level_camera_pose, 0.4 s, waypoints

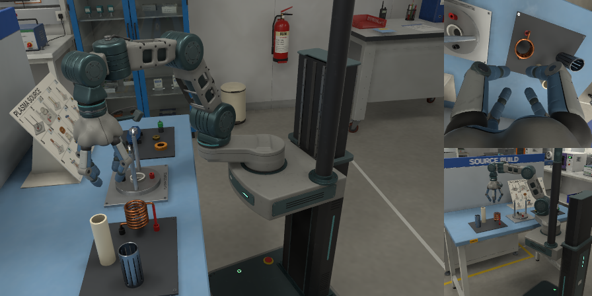R -297 475 767, 0 100 0, -38 0 -93, 49, tips 0 -34 157, 34 0 157, 0 34 157, -34 0 157. Base. Camera 1552, -1 47 88, 100 3 0
R426619442500600500462500407049t500500500i500500500m500500500r500500500 B500500500

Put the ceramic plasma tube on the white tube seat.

R425627417500600500461500408050
